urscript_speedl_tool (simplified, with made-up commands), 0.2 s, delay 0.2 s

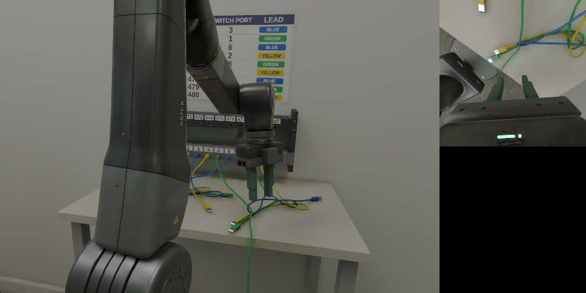R 106 249 605, 7 99 -10, 82 0 57, 39. Base. Camera 1144, 1 22 98, 100 -3 0

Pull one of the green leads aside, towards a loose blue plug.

speedl(in_tool([-0.077, -0.070, 0.032, 0.10, 0.15, 1.37]), a=5)
rq_move(176)
set_base([0.000, 0.000, 0.00])
